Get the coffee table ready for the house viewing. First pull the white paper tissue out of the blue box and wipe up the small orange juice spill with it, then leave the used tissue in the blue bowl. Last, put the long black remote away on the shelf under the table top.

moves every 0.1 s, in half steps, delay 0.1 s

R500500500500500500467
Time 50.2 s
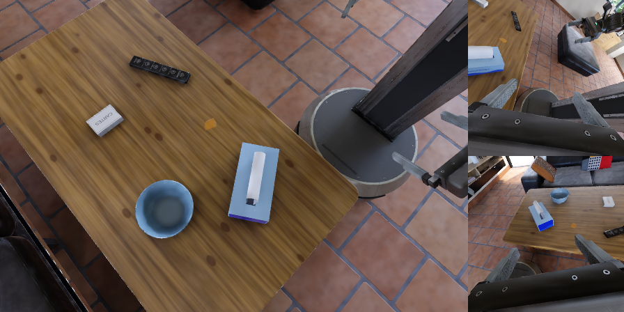C570 R559624394462560430411496545110e557539476 L597619304466555576572463559110e679560252

R492494487500498500500
R481488464500494500500
R466480435500490500500
R455474412501488498500
R449470399501486498500
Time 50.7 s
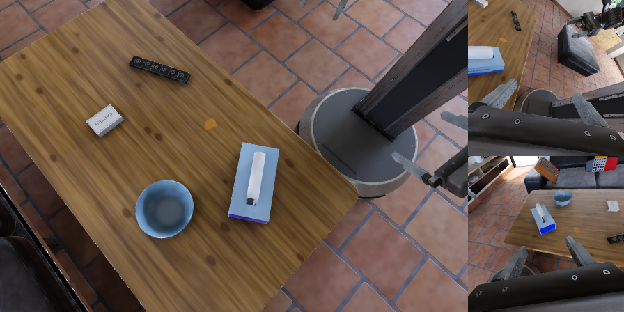C570 R553620383466561428408496540077e551539473 L597619304466555576572463559110e679560252

R448468395501486498500
R451468392501486498500
R451468392501488498500
R453470392501490498500
R453472392501490498500
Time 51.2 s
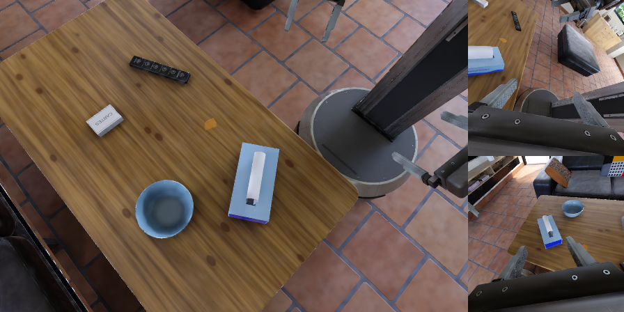C570 R541613357475561425405497530077e539540462 L597619304466555576572463559110e679560252

R454474390501492498500
R455474388499492497500e455516424
R457474387499494497500e457516417
R459474388501494498500
R460474390501496498500
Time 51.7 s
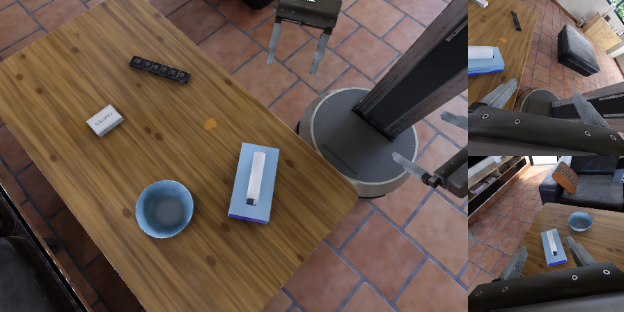C570 R531607332480561424403499525077e530544447 L597619304466555576572463559110e679560252

R460476390501496498500
R466480405
R473484427500498500500
R486490457498498499500
R495494483
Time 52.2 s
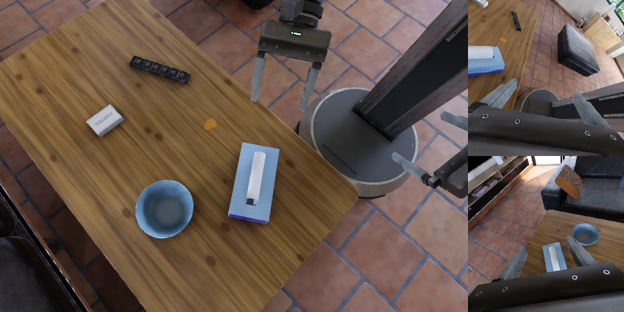C570 R522602309482562423403500522077e524547427 L597619304466555576572463559110e679560252

R499498497
hold
R500500500
hold
R502506501 L500504500
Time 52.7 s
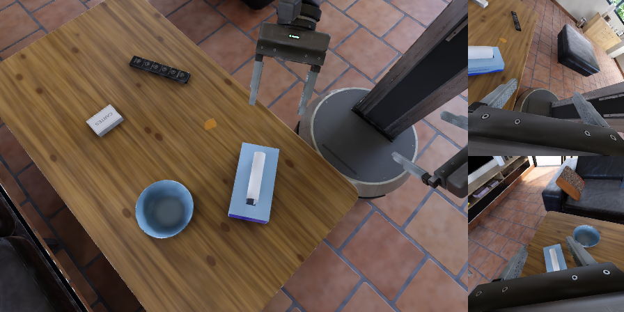C570 R522602308483561423402500522077e523547425 L597619304466555576572463559110e679560252

R502514501e498512499 L500514500e500514500
R500524500e496524499 L500524500e500526500
R498532499e496534499 L500534500e503538499
R498540499e500542500 L500540500e503542499
R500550500e502548501 L500550500e500546500
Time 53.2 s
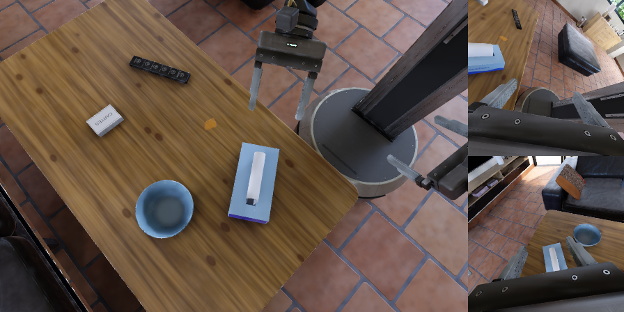C570 R522607308483561423402500522077e523551425 L597625304466555576572463559110e679565252

R502558501e504552499 L502558501e497548503
R500554500e503548499 L500554500e497548503
R500552500e503548499 L500550500e499548502
R500544500e500546500 L500546500e500546500
R502542501e500544500 L502544501e501544498
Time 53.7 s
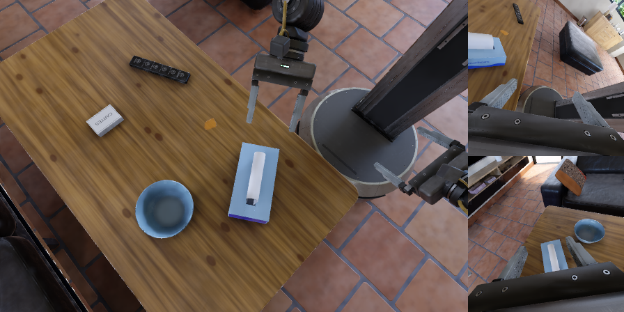C570 R522622308483561423402500522077e524566425 L597639304466555576572463559110e678579253

R500542500e500544500 L500542500e500544500
R500542500e498544499 L500542500e500544500
R500546500e500546500 L500544500e500546500
R500544500e498546499 L500544500e501546498
R500546500e500546500 L500546500e500546500
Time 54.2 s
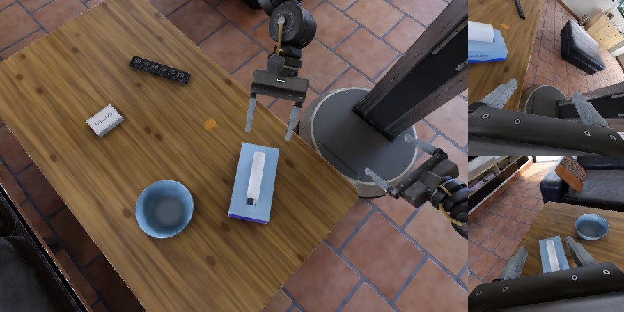C570 R522632308483561423402500522077e524574425 L597649304466555576572463559110e678587253

R500546500e500546500 L500548500e500546500
R500546500e500546500 L500546500e500546500
R500546500e500546500 L500546500e500546500
R500544500e500546500 L500544500e502546501
R500544500e500546500 L500544500e502546501
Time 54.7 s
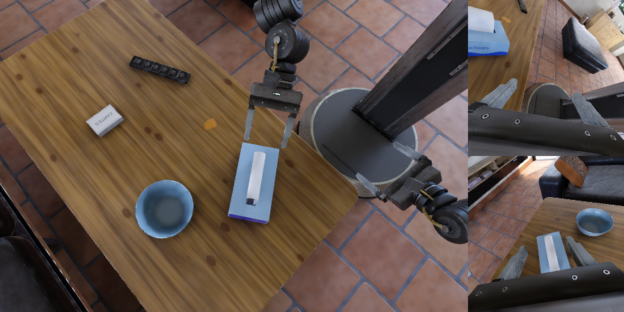C570 R522643308483561423402500522077e524586425 L597660304466555576572463559110e678599253

R502544501e500546500 L500544500e500546500
R500544500e500546500 L502546501e500546500
R500546500e500546500 L500546500e500546500
R500548500e500546500 L500546500e500546500
R500546500e500546500 L500546500e500546500
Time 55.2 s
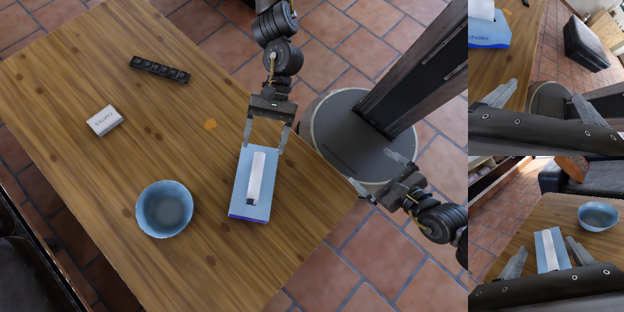C570 R522655308483561423402500522077e524599425 L597673304466555576572463559110e678612253

R500544500e500546500 L500546500e500546500
R500544500e500546500 L500544500e501546498
R500544500e498544499 L500542500e501546498
R500536500e496542501 L500536500e503544497
R500528500e496536501 L500530500e503538497
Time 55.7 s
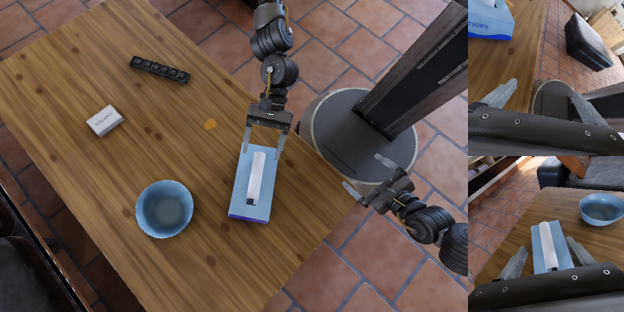C570 R522665308483561423402500522077e524608425 L597682304466555576572463559110e678621252

R500518500e497524501 L500520500e503526499
Re500510500
hold
hold
hold
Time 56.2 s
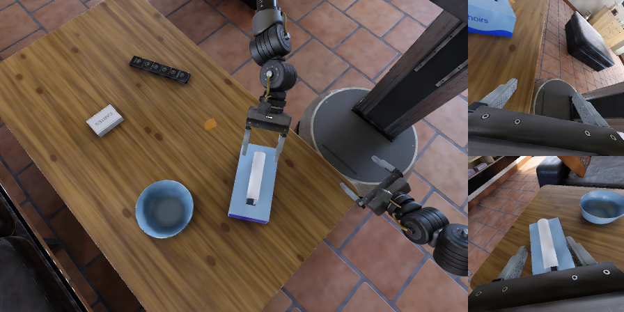C570 R522668308483561423402500522077e523613425 L597686304466555576572463559110e679627252

R498516487502500501489
R495530473
R491540459
R491544454
R491546452
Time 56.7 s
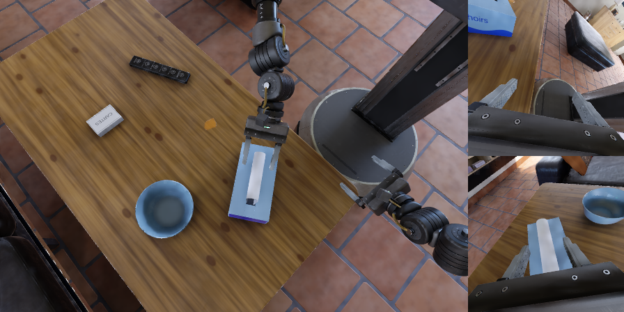C570 R520675301483562423402500522066e525617417 L597686304466555576572463559110e679627252

R491546452
R491538459
R494530468
R497518484
hold
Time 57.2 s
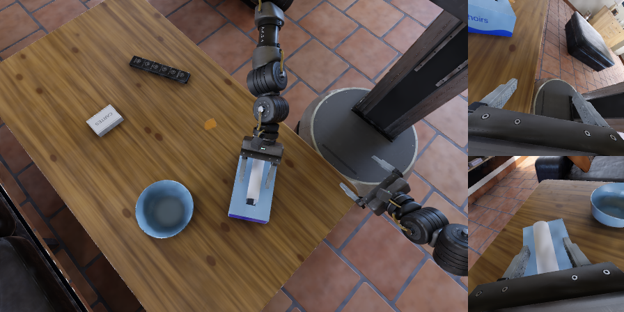C570 R519684292483562423402500522066e528622407 L597686304466555576572463559110e679627252

hold
R500500500500500500460
R498500499500500500460
R500500500500500500460
R500500500500500500460
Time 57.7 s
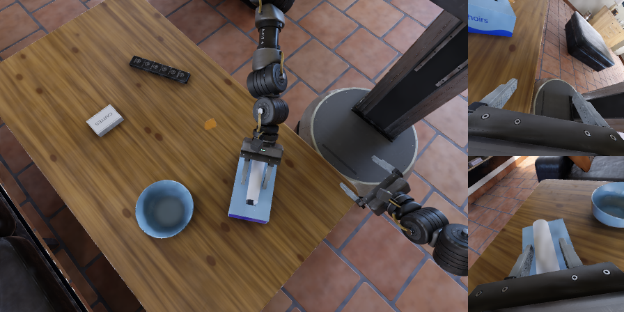C570 R518684292483562423402500522043e528622407 L597686304466555576572463559110e679627252

R500500500500500500464
hold
R500500500
hold
hold
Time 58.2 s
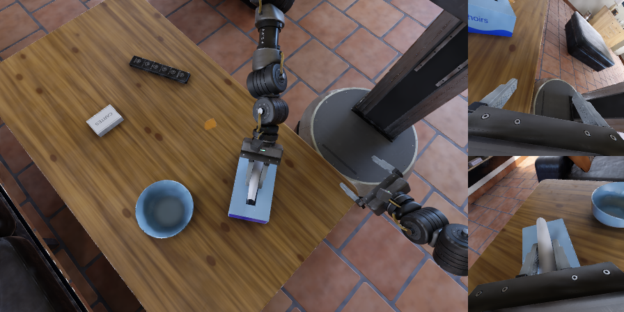C570 R518684292483562423402500522025e528622407 L597686304466555576572463559110e679627252

hold
hold
hold
hold
hold
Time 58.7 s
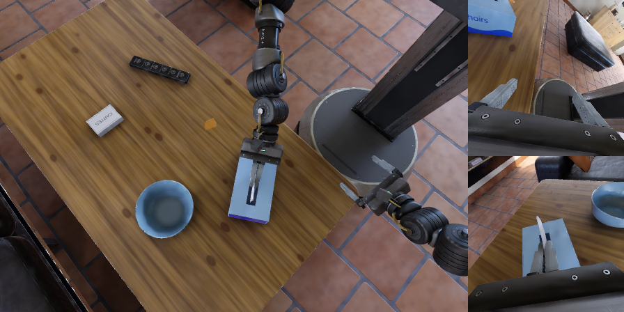C570 R518684292483562423402500522001e528622407 L597686304466555576572463559110e679627252

R500476500
R500452500
R498428499
R500420500
R499416504
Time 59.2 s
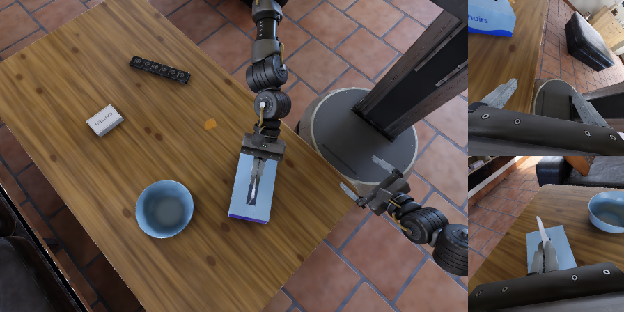C570 R518674292482562423402500522001e525619408 L597686304466555576572463559110e679627252

R497420514501504498500
R493442542501516498500
R492468571500530500500
R491494592500536500500
R489508598500538500500
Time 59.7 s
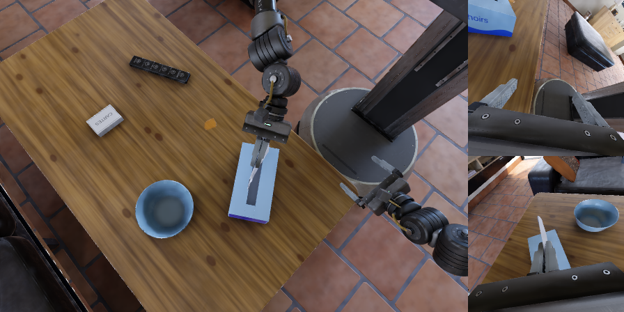C570 R517660305471562427407500538001e522613420 L597686304466555576572463559110e679627252

R485514596500540500500
R482518591500542500500
R475520582502542501500
R469522574502540501500
R461524562502540501500
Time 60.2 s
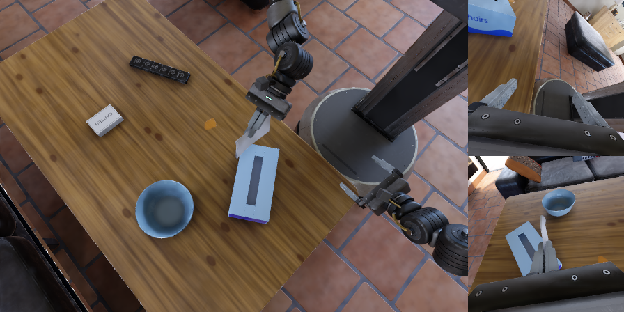C570 R513663324451563440423500564001e528616432 L597686304466555576572463559110e679627252

R453528555502540501500
R443530541500540500500
R436530530500540500500
R431532522502540501500
R426534516502540501500
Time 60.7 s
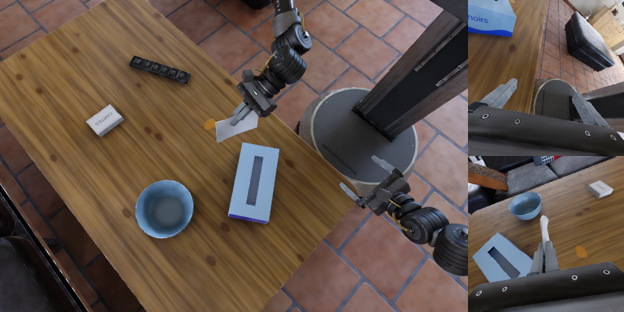C570 R499671336433563462451500587001e534622431 L597686304466555576572463559110e679627252

R425534514500540500500
R430532511500538500500
R445526510501530498500
R462518506500522500500
R478508503500512500500
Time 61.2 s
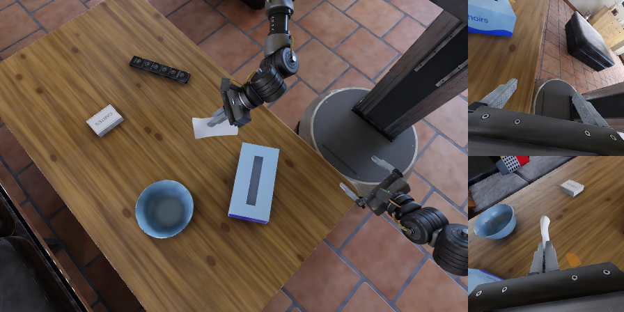C570 R484678339425564481475500597001e535626422 L597686304466555576572463559110e679627252

hold
R499500502
hold
hold
R499502502
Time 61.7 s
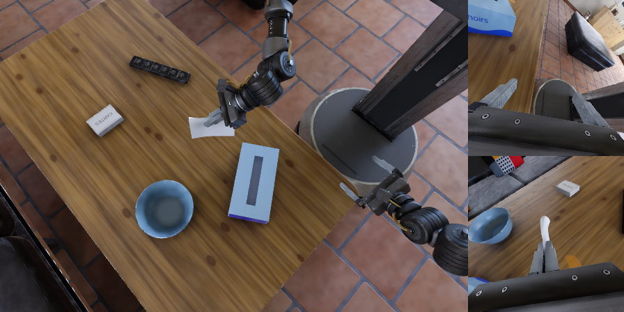C570 R483678339425564483479500598001e535627420 L597686304466555576572463559110e679627252

R491518514
R484536528
R482558534
R485570531
R491572518
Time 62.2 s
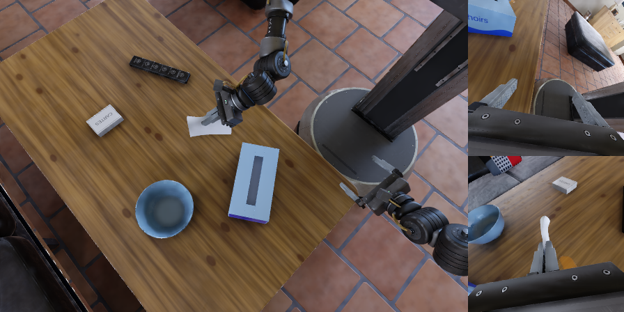C570 R479688345425564483479500598001e539629423 L597686304466555576572463559110e679627252

R497568509
R500562500
R500560500
R500554500
R502546501
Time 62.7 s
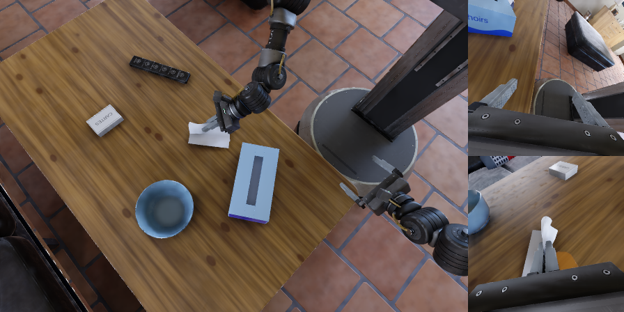C570 R478703346424563483479500598001e543632419 L597686304466555576572463559110e679627252

R504532501
hold
L500500500
hold
hold
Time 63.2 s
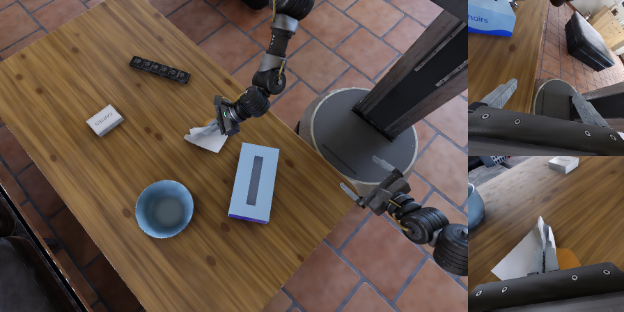C570 R479707346424563483479500598002e544634416 L597686304466555576572463559110e679627252

hold
R487504508
R466502518
R443500535
R427500550
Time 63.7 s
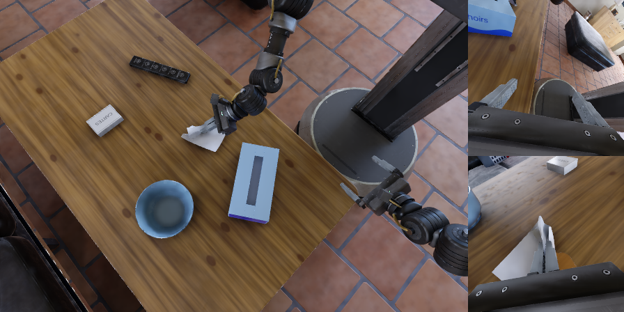C570 R475707348425564483478500598001e544633416 L598686304466555576572463559110e679627252

R439500570
R472500585
R519500583
R559500568
R583500534
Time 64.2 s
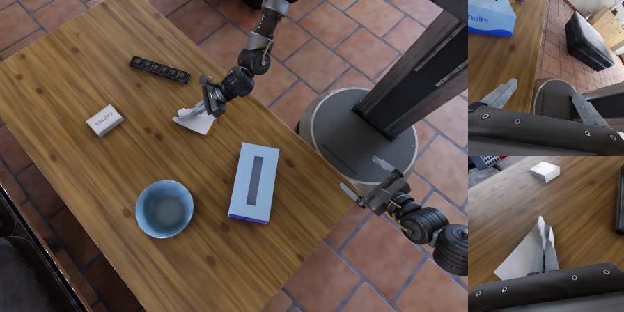C570 R469707365425564483478500598001e541629428 L597686304466555576572463559110e679627252

R594500499
R580502460
R553502430
R507502415
R464502421
